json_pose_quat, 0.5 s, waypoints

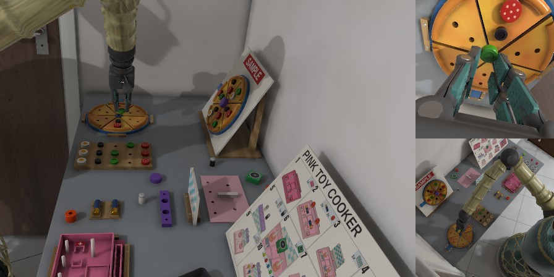R 679 92 74, 9 27 -96, -93 36 1, 23. Camera 280 -1102 683, 47 73 -50, 87 -48 11
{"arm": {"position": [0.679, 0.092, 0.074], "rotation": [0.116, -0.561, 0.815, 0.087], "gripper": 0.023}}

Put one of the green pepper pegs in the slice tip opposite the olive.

{"arm": {"position": [0.696, 0.171, 0.067], "rotation": [0.121, -0.560, 0.815, 0.088], "gripper": 0.017}}
